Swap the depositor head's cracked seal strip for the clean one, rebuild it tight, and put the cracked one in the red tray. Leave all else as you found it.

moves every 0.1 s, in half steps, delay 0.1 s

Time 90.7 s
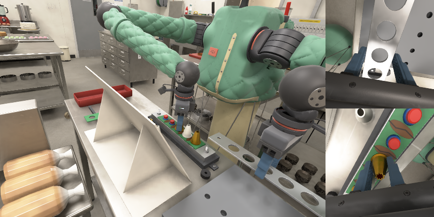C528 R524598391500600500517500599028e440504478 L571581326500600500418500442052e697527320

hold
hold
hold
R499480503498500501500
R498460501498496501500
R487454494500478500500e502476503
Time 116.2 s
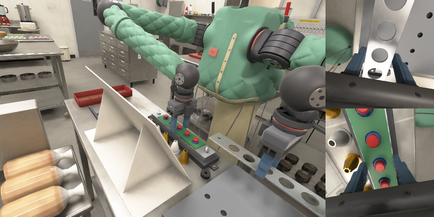C528 R524600391500600500582500558051e442501477 L571581326500600500418500442052e697527320

hold
hold
hold
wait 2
R500498504500500500511
hold
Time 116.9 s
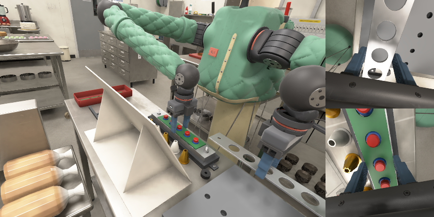C528 R524600391500600500582500558051e442501477 L571581326500600500418500442052e697527320

hold
R501498502
hold
hold
R502496503
R502478503498500501500
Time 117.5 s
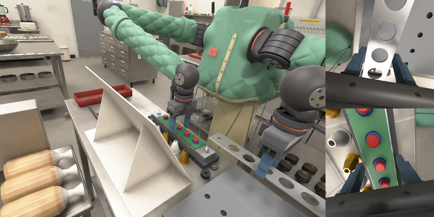C528 R524600391500600500582500558062e442501477 L571581326500600500418500442052e697527320

R501456502498498501482
R502452483500472500500
R504460459500438500500
R506478441500416500500
R504492435500404500500e528516447
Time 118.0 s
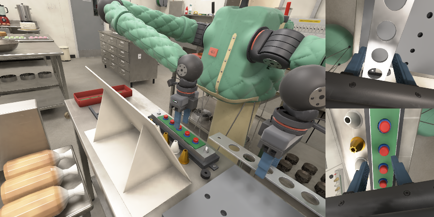C528 R525591385500600500560500580044e443498475 L571581326500600500418500442052e697527320

R505500433500400500500e526522448
R506500434498402501500
R507502436498402501500
R506500439498406501500
R503500450498424501500
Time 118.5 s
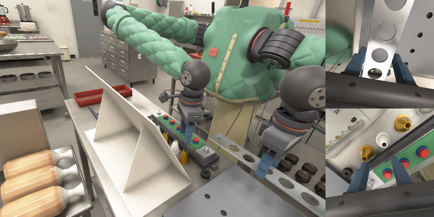C528 R526591366500600500472500596044e449503463 L571581326500600500418500442052e697527320

R502500467498448501500
R501498486500470500500
hold
R501496502
hold
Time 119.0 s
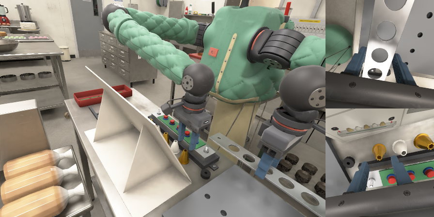C528 R526592360500600500442500581044e452506458 L571581326500600500418500442052e697527320

hold
R502498503
R502504503
R502520503
R502538503
R502558503e509534483
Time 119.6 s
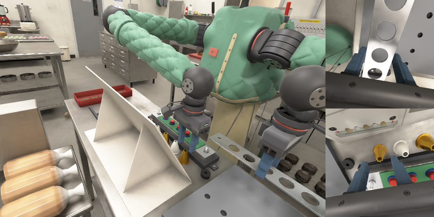C528 R527595359500600500442500582044e453507458 L571581326500600500418500442052e697527320

R501562502498500501500
R501548502
R501526502
R501512502
hold
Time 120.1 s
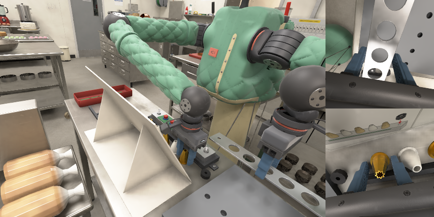C528 R527608359500600500442500582044e453514456 L571581326500600500418500442052e697527320

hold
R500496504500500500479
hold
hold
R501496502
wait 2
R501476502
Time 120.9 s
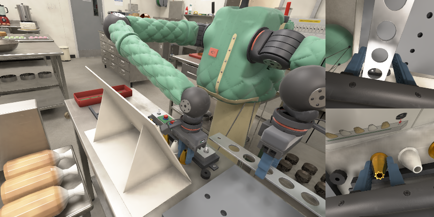C528 R527608359500600500442500582028e453514455 L571581326500600500418500442052e697527320

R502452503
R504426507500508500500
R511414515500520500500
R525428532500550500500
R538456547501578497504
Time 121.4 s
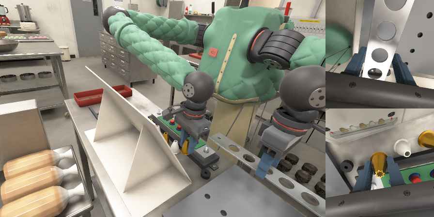C528 R528595360499600499448500585029e453507457 L571581326500600500418500442052e697527320

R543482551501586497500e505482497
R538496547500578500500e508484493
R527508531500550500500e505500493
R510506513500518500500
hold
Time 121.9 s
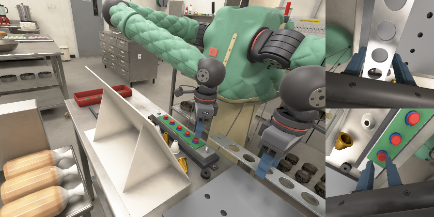C528 R537590371500600499512501599023e453500459 L571581326500600500418500442052e697527320

hold
R500496500500498500539 L502494503
R493496488499488503500 L506504499
R484498472501476506500 L508514493
R476500454500464509500 L509522488
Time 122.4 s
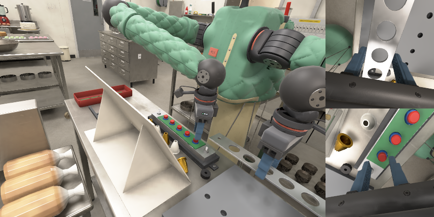C528 R537590370499600499510501600046e453500458 L571582326500600500418500442052e697527321

R469504442500454512500 L511524487
R466512441498450513500 L510522490
R472518447497452511500 L509516492
R477516460496462509500
R484512472497472506500 L502496503
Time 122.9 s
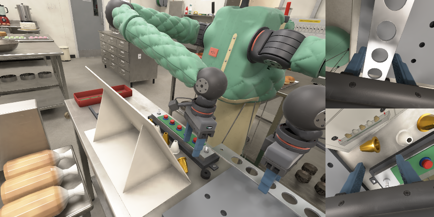C528 R529594355490599497469500595062e458502452 L574590322500600500418500442052e700529322

R490504487498484504500
hold
R501498502
R501498502
hold
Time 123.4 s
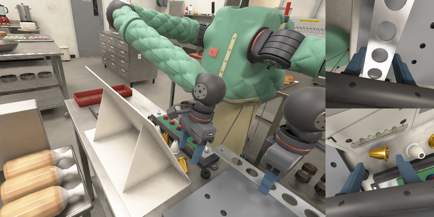C528 R527596351488599494457500590062e459502450 L574590322500600500418500442052e700529322

hold
R499510503
R498526501
R497536499500502500500
R496538500
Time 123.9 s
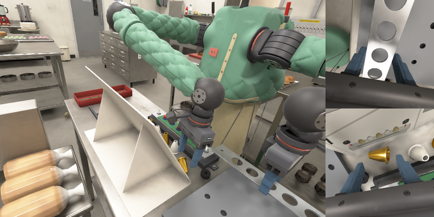C528 R526600351488599494457500590062e459504450 L574590322500600500418500442052e700529322

R496530500
R498522501498500501500
R499518503
R499514503
hold
